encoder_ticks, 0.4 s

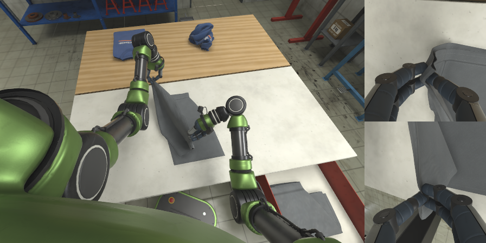R joints -23 13 101 73 -112 106, 398 85 991, -26 36 -89, 56 -70 -45, 0, tips 0 -5 145, 12 3 148, -12 4 147. L joints 18 38 72 23 -103 111, 652 407 990, -15 25 -96, 51 -81 -29, 0, tips 0 7 146, 12 -5 147, -12 -4 147. Torso joints 675. Base. Head 20 60. Camera 98 24 1664, 46 17 -87, 34 -94 0
1786,2192,3194,2877,776,3251,0,0,-5,145,12,3,148,-12,4,147,2256,2482,2865,2309,882,3306,0,0,7,146,12,-5,147,-12,-4,147,675,0,0,2048,2277,2732

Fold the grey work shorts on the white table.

1756,2196,3244,2925,798,3336,0,0,27,123,12,-24,131,-12,-21,132,2263,2482,2865,2328,882,3305,0,0,-26,123,12,20,132,-12,21,132,675,0,0,2048,2277,2732
